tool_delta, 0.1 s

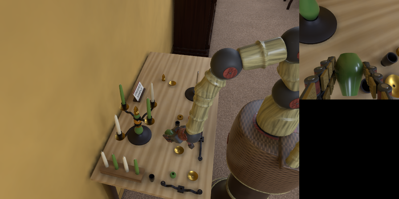R 65 1094 818, -33 74 58, 71 -21 67, 49. Base. Camera 1177, -4 70 71, 100 5 0

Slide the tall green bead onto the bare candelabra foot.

R509525501491495491496
